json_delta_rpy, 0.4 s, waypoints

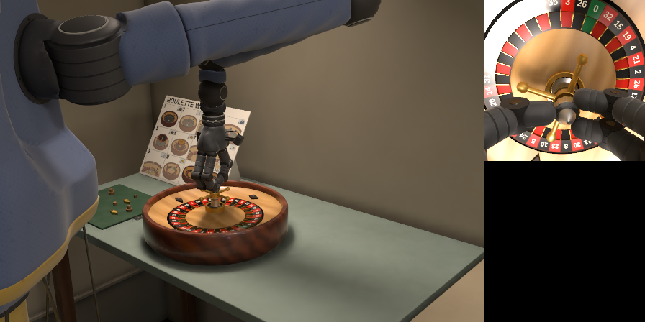R 596 -304 133, -3 1 -100, -96 26 3, 14, tips 0 -19 158, 15 17 160, -15 18 160. Base. Camera -903 -731 716, 93 22 -31, 22 -98 -3

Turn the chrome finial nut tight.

{"arm": {"position": {"x": -1.8, "y": -0.3, "z": -0.6}, "rotation": {"roll": 0.1, "pitch": 0.0, "yaw": -44.1}, "grip": 0.00, "thumb": {"thumb_x": 0.0, "thumb_y": 10.1, "thumb_z": -5.2}, "index": {"index_x": 0.0, "index_y": -8.6, "index_z": -4.3}, "middle": {"middle_x": 0.0, "middle_y": -9.5, "middle_z": -4.3}}}
